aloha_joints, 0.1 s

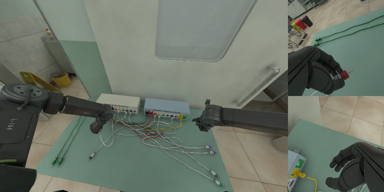R joints 102 71 -130 127 -126 70 4, 433 -310 172, 48 35 -80, -22 -84 -50, 19, tips 13 23 104, 20 55 106, 5 55 105, -8 34 55, -18 33 50. L joints 92 37 -138 99 -102 78 7, 432 304 76, 13 1 -99, 46 -89 5, 8, tips 12 -29 104, 19 -49 105, 5 -49 105, -8 -36 47, -18 -35 43. Torso joints 802. Base. Camera 135 0 694, 70 0 -71, 1 -100 0
[1.602, 0.643, -2.401, 1.723, -1.776, 1.366, 0.115, 0.10, 0.012, -0.029, 0.104, 0.019, -0.049, 0.105, 0.005, -0.049, 0.105, -0.008, -0.036, 0.047, -0.018, -0.035, 0.043, 1.777, 1.232, -2.263, 2.216, -2.196, 1.217, 0.063, 0.24, 0.013, 0.023, 0.104, 0.020, 0.055, 0.106, 0.005, 0.055, 0.105, -0.008, 0.034, 0.055, -0.018, 0.033, 0.050, 0.802, 0.000, 0.000, 0.000]

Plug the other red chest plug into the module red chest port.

[1.602, 0.549, -2.423, 1.689, -1.871, 1.373, 0.017, 0.00, 0.013, -0.044, 0.098, 0.018, -0.041, 0.102, 0.005, -0.042, 0.101, -0.009, -0.035, 0.047, -0.018, -0.035, 0.043, 1.777, 1.232, -2.263, 2.215, -2.196, 1.217, 0.063, 0.24, 0.012, 0.023, 0.104, 0.020, 0.055, 0.106, 0.006, 0.056, 0.105, -0.008, 0.034, 0.055, -0.018, 0.033, 0.049, 0.802, 0.000, 0.000, 0.000]
